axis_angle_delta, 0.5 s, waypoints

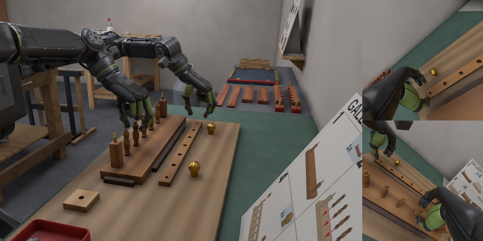R 541 -51 962, 0 0 -100, 99 -11 0, 27, tips 15 26 124, 24 68 126, 7 68 125, -10 41 64, -22 40 58. L 685 163 929, 0 0 -100, -99 11 0, 36, tips 15 -21 124, 24 -72 125, 7 -73 125, -10 -40 66, -21 -39 60. Base. Camera 763 -737 1243, -14 92 -36, 99 15 0

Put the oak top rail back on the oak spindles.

right position: 2.0 -2.4 4.6; rotation: 0.91 -0.30 -0.28 0.1; gripper: 3.5; thumb: 0.0 -0.4 0.1; index: 0.0 0.5 0.0; middle: 0.0 0.4 0.0; ring: 0.0 0.0 0.1; little: 0.1 -0.1 0.2
left position: 0.0 0.0 0.0; rotation: -0.08 0.06 -0.99 0.9; gripper: 3.6; thumb: 0.0 0.0 0.0; index: 0.0 0.0 0.0; middle: 0.0 0.0 0.0; ring: 0.0 0.0 0.0; little: 0.0 0.0 0.0
base: 0.1 0.0 0.0
